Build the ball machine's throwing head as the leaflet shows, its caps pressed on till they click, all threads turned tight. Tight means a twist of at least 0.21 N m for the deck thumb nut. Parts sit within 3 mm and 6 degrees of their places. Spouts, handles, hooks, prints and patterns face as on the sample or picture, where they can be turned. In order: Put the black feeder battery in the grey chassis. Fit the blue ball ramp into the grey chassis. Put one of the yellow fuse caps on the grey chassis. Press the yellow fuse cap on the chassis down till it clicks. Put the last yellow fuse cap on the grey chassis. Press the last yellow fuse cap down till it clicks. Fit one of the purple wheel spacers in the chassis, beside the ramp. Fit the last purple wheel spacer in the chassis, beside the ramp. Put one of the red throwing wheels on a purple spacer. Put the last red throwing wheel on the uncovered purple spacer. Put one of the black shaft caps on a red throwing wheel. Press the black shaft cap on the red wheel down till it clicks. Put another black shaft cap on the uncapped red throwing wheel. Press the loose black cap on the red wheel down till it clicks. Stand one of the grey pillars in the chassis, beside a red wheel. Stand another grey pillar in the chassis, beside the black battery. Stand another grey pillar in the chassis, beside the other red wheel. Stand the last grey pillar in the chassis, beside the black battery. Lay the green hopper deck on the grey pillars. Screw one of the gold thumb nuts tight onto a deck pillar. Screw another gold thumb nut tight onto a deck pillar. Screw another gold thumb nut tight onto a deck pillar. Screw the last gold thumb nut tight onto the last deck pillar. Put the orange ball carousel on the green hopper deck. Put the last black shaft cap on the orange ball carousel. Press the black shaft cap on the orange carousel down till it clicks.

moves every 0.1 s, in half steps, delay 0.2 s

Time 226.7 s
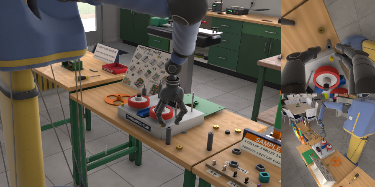C522 R538665592500600500402500480042t500467677i515531678m485531678e534523500

R498514500t500508500i500491500m500492500e496514498
R498532500t500512500i500488500m500489500
R498542498t500512500i500488500m500489500
R500536500t500501500i500499500m500499500
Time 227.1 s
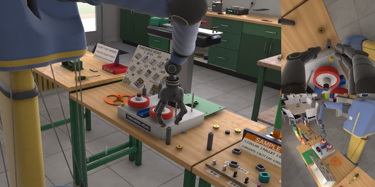C522 R537669592500600500402500480029t500474677i515525678m485526678e534525500

R498522500t500508497i500493498m500494498
R496508500t500504500i500496500m500497500
hold
Rt500497501i500502500m500497501
